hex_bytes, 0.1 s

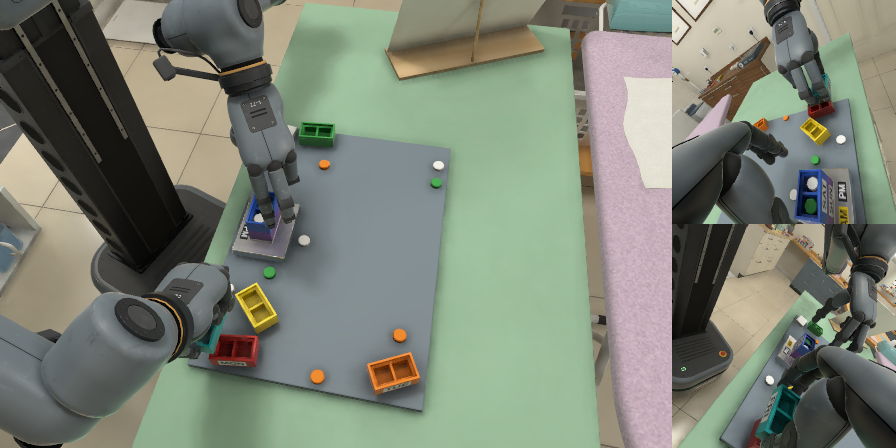R -176 581 246, 2 100 -1, 20 1 98, 51, tips 17 14 123, 27 81 125, 6 82 125, -14 43 56. L -110 559 434, 0 100 0, -39 0 92, 87, tips 17 3 124, 28 -99 126, 6 -102 124, -13 -40 67. Base. Camera 674, -2 83 55, 100 2 0

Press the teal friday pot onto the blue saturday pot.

7DA9067D78008008009EC8008008008008008008008008008008008007428E081A8017FE8BF4DE8007D78037FA81C803800833800800800800800800800
